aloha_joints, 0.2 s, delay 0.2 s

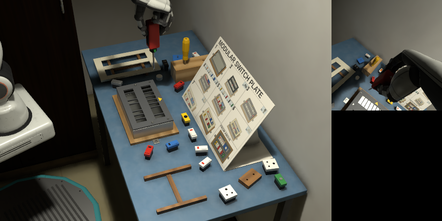R joints 15 0 104 -5 46 -20, 627 -116 316, 0 3 -100, 98 -18 -1, 35, tips 27 37 176, 34 94 178, 8 92 178, -15 61 79, -31 59 72. Torso joints 496. Base. Camera -160 -1231 1155, 45 59 -67, 79 -61 -1
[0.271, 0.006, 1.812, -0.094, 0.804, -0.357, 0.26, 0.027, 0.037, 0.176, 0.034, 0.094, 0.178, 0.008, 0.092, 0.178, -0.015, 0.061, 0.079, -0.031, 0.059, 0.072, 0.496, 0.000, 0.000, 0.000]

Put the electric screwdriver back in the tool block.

[0.270, 0.330, 1.407, -0.178, 0.894, -0.301, 0.14, 0.029, 0.079, 0.160, 0.031, 0.071, 0.171, 0.008, 0.072, 0.169, -0.015, 0.062, 0.079, -0.030, 0.059, 0.073, 0.496, 0.000, 0.000, 0.000]
